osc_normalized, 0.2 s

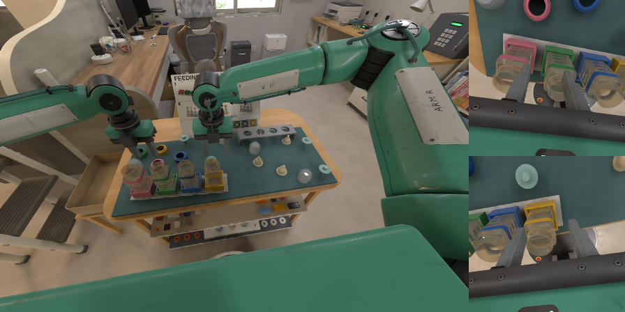R 496 -5 884, 1 0 -100, -5 -100 0, 60. L 512 224 886, 0 1 -100, -5 -100 -1, 45. Base. Camera 132 -11 1279, 64 -10 -76, -15 -99 0

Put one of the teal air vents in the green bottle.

[0.090, -0.325, -0.035, 0.010, -0.001, 0.001, -0.01, 0.068, -0.290, -0.100, -0.014, -0.009, 0.004, 0.26, 0.000, 0.000, 0.000]
